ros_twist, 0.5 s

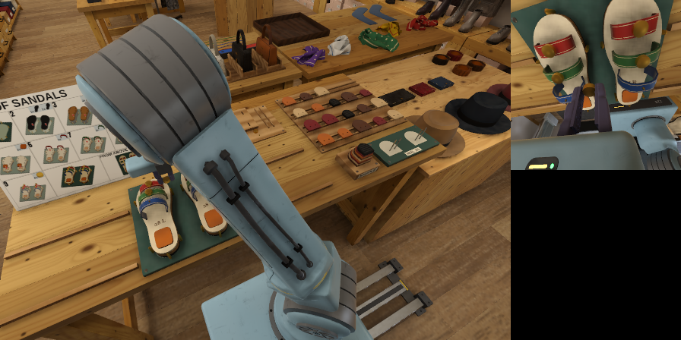R 474 184 116, 0 0 -100, 0 -100 0, 18. Base. Camera 9 152 626, 58 -28 -77, -43 -90 0

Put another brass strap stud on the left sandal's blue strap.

twist: {linear: {x: -0.063, y: 0.105, z: 0.002}, angular: {x: 0.00, y: 0.00, z: 0.00}}
gripper: {position: 0.000}
cmd_vel: {linear: {x: 0.000, y: 0.000}, angular: {z: 0.000}}
